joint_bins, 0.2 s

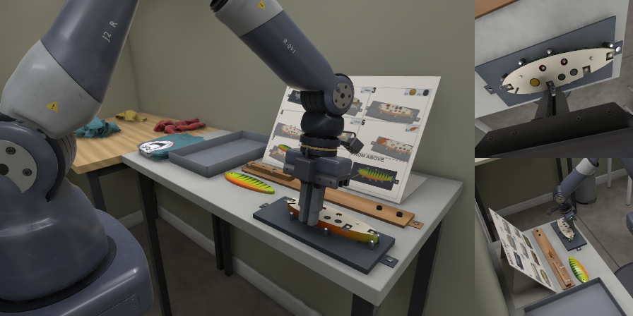R joints 22 44 89 -5 57 -18, 440 -172 43, -19 0 -98, -2 -100 1, 10. Torso joints 524. Base. Camera 40 -438 332, 62 71 -33, 74 -67 -6

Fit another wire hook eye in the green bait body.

128 128 128 128 128 128 17 128 128 128 128
